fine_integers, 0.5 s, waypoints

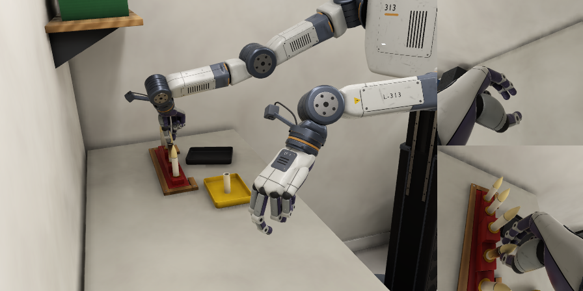R 589 -535 146, 0 0 -100, -74 -67 0, 13, tips 15 33 125, 24 60 126, 6 61 125, -10 41 66, -22 39 59. L 772 158 227, 0 0 -100, -100 -5 0, 30, tips 15 -24 125, 24 -69 125, 6 -69 125, -10 -40 66, -22 -39 59. Base. Camera 1229 636 648, -54 -75 -38, -80 60 -5
58925,-53538,14569,28743,-12675,-9,1295,1507,3259,12462,2386,6035,12557,627,6073,12520,-1023,4059,6584,-2164,3891,5920,77235,15841,22717,22766,-21614,12,2981,1466,-2434,12457,2357,-6926,12545,607,-6904,12519,-994,-4016,6600,-2170,-3937,5913,0,0,0

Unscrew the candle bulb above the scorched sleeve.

58859,-53584,14537,30651,-6928,-35,0,1619,4778,11925,2216,5145,12293,627,5373,12220,-1021,4064,6152,-2111,3984,5462,77230,15840,22731,22767,-21615,13,2972,1479,-2409,12460,2356,-6934,12599,631,-6939,12573,-989,-3987,6571,-2151,-3942,5909,6,14,-3
